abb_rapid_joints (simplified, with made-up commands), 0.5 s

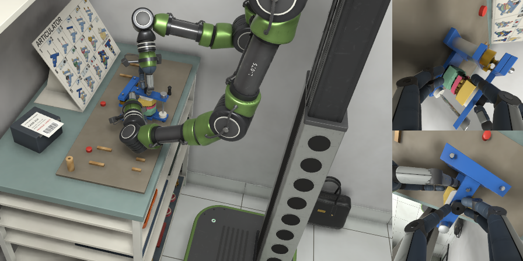R joints -10 5 94 40 -109 81, 456 -85 995, 0 0 -100, 49 -87 0, 20, tips 0 -20 145, 12 15 146, -12 18 146. L joints -8 2 59 108 -65 73, 475 -42 929, 13 -81 -57, 43 -48 77, 50, tips 0 34 145, 12 -33 146, -12 -33 146. Torso joints 831. Base. Camera 102 1089 1947, 10 -72 -68, -97 -21 8
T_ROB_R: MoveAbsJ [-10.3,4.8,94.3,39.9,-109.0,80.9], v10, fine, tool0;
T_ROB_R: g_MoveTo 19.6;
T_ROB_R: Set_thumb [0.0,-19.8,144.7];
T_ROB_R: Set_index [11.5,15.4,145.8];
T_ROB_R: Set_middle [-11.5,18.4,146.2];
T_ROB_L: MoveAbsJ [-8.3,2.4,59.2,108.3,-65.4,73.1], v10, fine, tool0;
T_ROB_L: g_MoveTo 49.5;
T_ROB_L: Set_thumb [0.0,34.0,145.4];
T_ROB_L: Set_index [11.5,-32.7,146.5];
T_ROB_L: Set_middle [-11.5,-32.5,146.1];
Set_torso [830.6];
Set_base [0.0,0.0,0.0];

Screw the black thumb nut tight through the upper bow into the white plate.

T_ROB_R: MoveAbsJ [-12.9,-5.5,105.7,27.9,-71.2,134.1], v100, fine, tool0;
T_ROB_R: g_MoveTo 3.4;
T_ROB_R: Set_thumb [0.0,-13.9,142.3];
T_ROB_R: Set_index [11.5,11.3,144.6];
T_ROB_R: Set_middle [-11.5,11.5,144.2];
T_ROB_L: MoveAbsJ [-8.3,2.5,59.1,108.3,-65.4,73.1], v10, fine, tool0;
T_ROB_L: Set_thumb [0.0,34.5,145.2];
T_ROB_L: Set_index [11.5,-32.6,146.7];
T_ROB_L: Set_middle [-11.5,-31.9,146.0];
